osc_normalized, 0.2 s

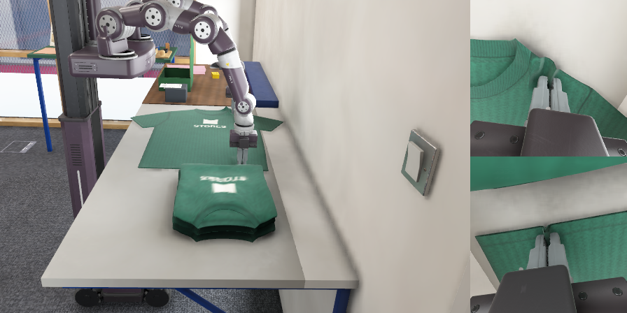R 502 -309 17, 0 0 -100, -100 0 0, 6. L 503 304 17, 0 0 -100, 100 0 0, 6. Base. Camera 390 -1601 632, 6 91 -41, 100 -5 5

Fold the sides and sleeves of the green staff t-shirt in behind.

[0.001, -0.001, 0.066, 0.000, 0.000, 0.000, 0.84, -0.004, -0.003, 0.061, 0.000, 0.000, 0.000, 0.85, 0.000, 0.000, 0.000]
